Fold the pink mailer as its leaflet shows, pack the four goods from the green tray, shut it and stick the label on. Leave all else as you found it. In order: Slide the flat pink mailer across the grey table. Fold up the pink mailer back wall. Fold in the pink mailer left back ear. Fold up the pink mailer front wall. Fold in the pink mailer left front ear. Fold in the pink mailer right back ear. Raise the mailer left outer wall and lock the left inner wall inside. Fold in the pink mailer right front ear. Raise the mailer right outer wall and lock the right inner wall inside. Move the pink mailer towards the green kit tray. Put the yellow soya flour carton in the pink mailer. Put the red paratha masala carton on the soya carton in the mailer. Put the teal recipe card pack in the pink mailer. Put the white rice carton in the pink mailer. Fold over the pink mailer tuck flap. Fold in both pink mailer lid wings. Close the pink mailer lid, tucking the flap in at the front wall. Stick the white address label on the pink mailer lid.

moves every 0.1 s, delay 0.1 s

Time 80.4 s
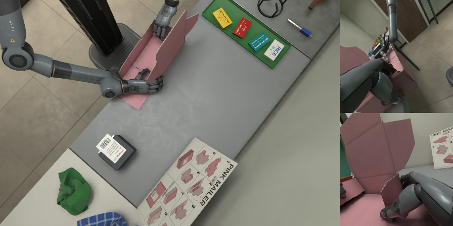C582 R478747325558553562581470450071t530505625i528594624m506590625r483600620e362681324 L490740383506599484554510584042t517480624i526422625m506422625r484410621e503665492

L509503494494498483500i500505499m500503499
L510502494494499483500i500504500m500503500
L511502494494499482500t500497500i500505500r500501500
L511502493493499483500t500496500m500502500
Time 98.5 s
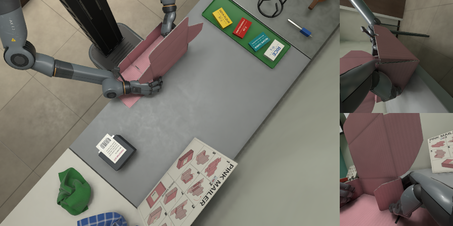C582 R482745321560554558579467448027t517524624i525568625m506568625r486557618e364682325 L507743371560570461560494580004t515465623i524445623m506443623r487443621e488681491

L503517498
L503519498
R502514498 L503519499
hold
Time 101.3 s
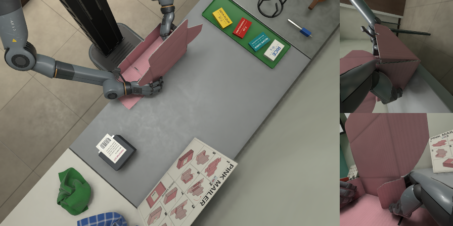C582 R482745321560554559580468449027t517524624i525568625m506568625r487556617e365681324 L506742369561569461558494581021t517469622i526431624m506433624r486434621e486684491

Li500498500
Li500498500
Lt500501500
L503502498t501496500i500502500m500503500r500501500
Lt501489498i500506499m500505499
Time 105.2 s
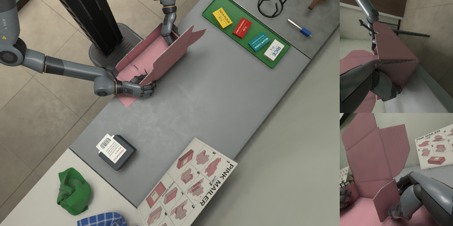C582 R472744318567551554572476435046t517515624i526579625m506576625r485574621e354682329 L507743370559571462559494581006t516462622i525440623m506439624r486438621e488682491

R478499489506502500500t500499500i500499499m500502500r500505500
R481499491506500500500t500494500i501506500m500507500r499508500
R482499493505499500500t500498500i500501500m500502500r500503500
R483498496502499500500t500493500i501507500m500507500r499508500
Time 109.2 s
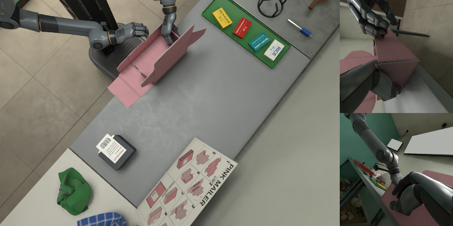C582 R467739377576564514563423512015t517531623i525562625m506563625r486563621e338691371 L507743370559571463558494581006t516462622i525440623m506439624r486438621e488682491

hold
R503501497 L502515501499499496500t502488495i500504498m500505498r500502499
R504501496 L502517501499499495500t503487495i500505498
R504501496r500501501 L502518501499499495500t503486495
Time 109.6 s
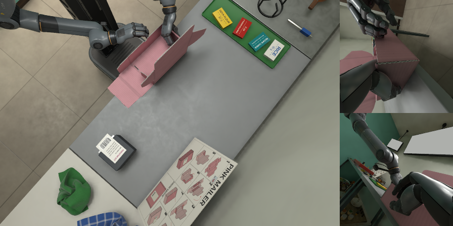C582 R467739377576564514563423512015t517531623i525562625m506563625r486563621e338691370 L507744370560571463558493581005t516462622i525440623m506439624r486438620e488682490

L502519501500499495500
L502519501
Lr500501500
hold
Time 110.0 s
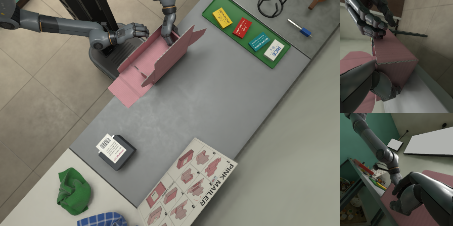C582 R467739376576564514563423512015t517531623i525562625m506563625r486563621e339691370 L507744370560571464559491580005t515462622i525440623m506439624r486439620e489682490

hold
L502518500t502493498i500503499m500503499
L501517500t501500500i500501500m500501500r500500499
Rr500501500 L501517499t500501500i500499500m500499500r500499500
L501515498
L501512498i500499500m500499500r500499500
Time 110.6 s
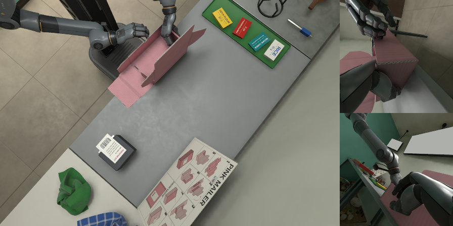C582 R467739376576564514563423512016t517531624i525562625m506563625r486563621e339691370 L507744370559572464559491580008t515464622i525440623m506439624r486438620e489682490

L501509497
Rr500502500 L501504496t501506500i501494500m500494500r499494500
L500499496t502512501i501491501m500492500r499493501
L498493497500501501500t502514501i501491501
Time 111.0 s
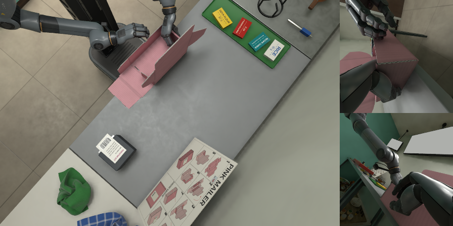C582 R467739376576564514563423512016t517531624i525562625m506563625r486563621e339691370 L507744370560572464559491580011t515465622i525438623m506437624r486437620e489682490

L496486499503503508500t502510501i500496501m500498500r500498500
L496482501504504512500t501507501i500498501m500498500r500498500
Rr500499500 L496483503505505513500t500501500e534467495
L497483503506505514500t500498500e533464493
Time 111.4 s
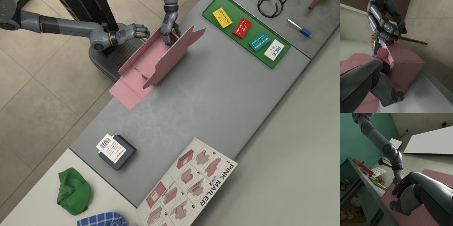C582 R468739376575564514563423512016t517531624i525562625m506563625r486564621e339691370 L505738370548580465564495577033t517479623i526430625m506430624r485430621e498675489

L497484503507505515500t500498500r500499500e531462490
L499486503507504515500e528462489
L500487504507503515500m500499500r500499500
L501488505507502516500
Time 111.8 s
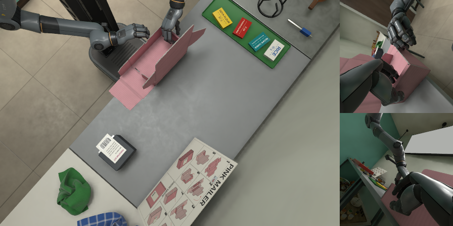C582 R468739376575564514563423512016t517531624i525562625m506563625r486563621e339691370 L503732372528592471569502572032t517478623i526429625m506429624r485429621e511659485

L502489506507502516500i500499500r500499500
L503490506506501516500
L503490505506501516500t500501500
L502490505507501516500
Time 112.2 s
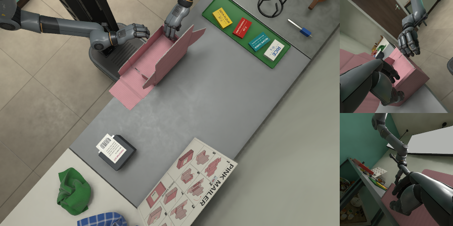C582 R468739376575564514563423512016t517531624i525562625m506563625r486563621e339691370 L503728374508597479570510571033t517478623i526429625m506429624r485428621e517648481

L502491505506501515500
L504498506504501510500
L506505507
L504505505
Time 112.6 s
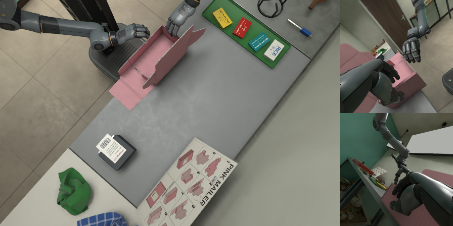C582 R468739376575564514563423512016t517531624i525562625m506563625r486563621e339691370 L504725377489598487568517571033t517478623i526428625m506428624r485428621e518648479

hold
hold
hold
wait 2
R499499501 L500500501
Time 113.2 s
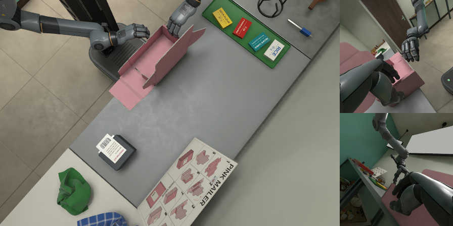C582 R468739376575564514563423512016t517531624i525562625m506563625r486563621e339691370 L505726378488598488568517571034t517479623i526428625m506428624r485428621e518648479

R499499502 L500499501
hold
L499500500
hold
hold
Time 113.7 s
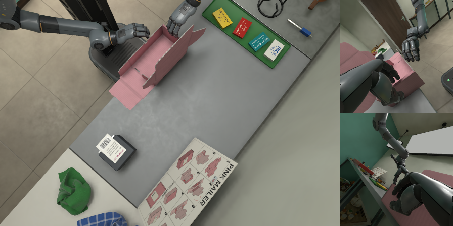C582 R467739376575564514563423512016t517531624i525562625m506563625r486563621e338691370 L505726378488599487568517571034t517479623i526428625m506428624r485428621e518648480

L499502500
L499505500500499500500
L499507499500498500500
L499507499500497500500
L499505499
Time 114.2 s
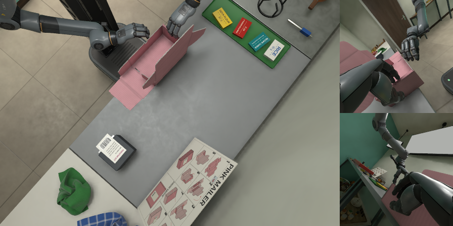C582 R467739376575564514563423512016t517531624i525562625m506563625r486563621e338691370 L504728378488599487567517572034t517479623i526428625m506428624r485428621e517649480

hold
hold
Lm500500501
hold
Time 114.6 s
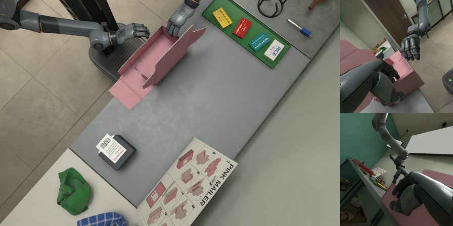C582 R467739376575564514563423512016t517531624i525562625m506563625r486563621e338691370 L504729378488598487566517573034t517479623i526428625m506428624r485428621e517650480

hold
L500501500
L500503500
hold
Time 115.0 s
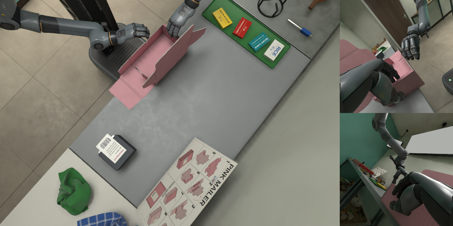C582 R467739376575564514563423512016t517531624i525562625m506563625r486563621e338691370 L504729378488599487566517573034t517479623i526428625m506428625r485428621e517650480

Lm500500499
hold
hold
L500502500
L500503500
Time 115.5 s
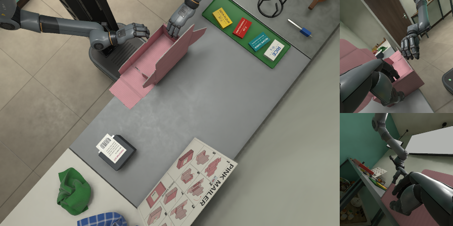C582 R467739376575564514563423512016t517531624i525562625m506563625r486563621e338691370 L504730378489599487566517573034t517479623i526428625m506428624r485428621e517650479

hold
hold
hold
L500504500
L500506500
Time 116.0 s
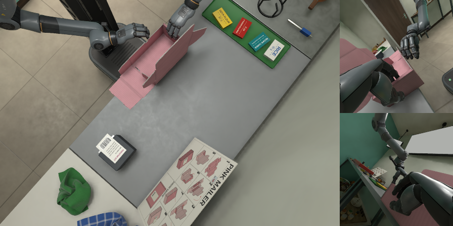C582 R467739376575564514563423512016t517531624i525562625m506563625r486563621e338691370 L504731378489599487566517573034t517479623i526428625m506428624r485428621e517651479

L500507501
L500507501
L500507500e501501496
L500506500
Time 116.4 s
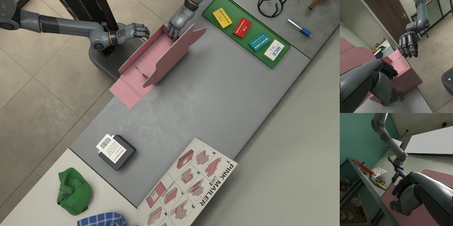C582 R467739376575564514563423512016t517531624i525562625m506563625r486563621e338691370 L504734378488598487566517573034t517479623i526428625m506428624r485428621e517652479

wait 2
L500500500
hold
L500496500
L500492500
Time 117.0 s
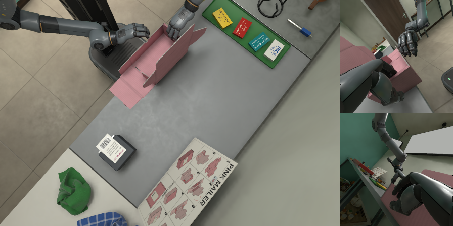C582 R467739376575564514563423512016t517531624i525562625m506563625r486563621e338691370 L504735378489598487566517573034t517479623i526428625m506428624r485428621e517652478

L500490500
L500490500
L500493500
hold
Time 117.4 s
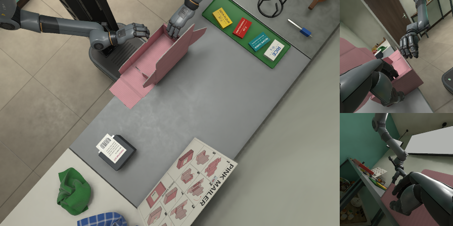C582 R467739376575564514563423512016t517531624i525562625m506563625r486563621e338691370 L504731378489599487566517573034t517479623i526428625m506428624r485428621e517650479

hold
hold
L499493499
L499487499
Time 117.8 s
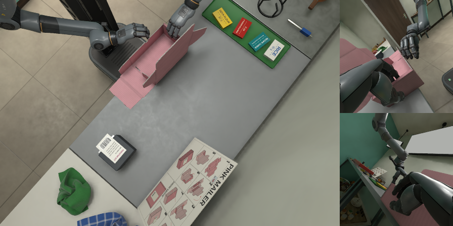C582 R468739376575564514563423512016t517531624i525562625m506563625r486563621e338691370 L504731378488599487566517573034t517479623i526428625m506428624r485428621e517650479

L503489504
L507495509
L506501507
L503505502
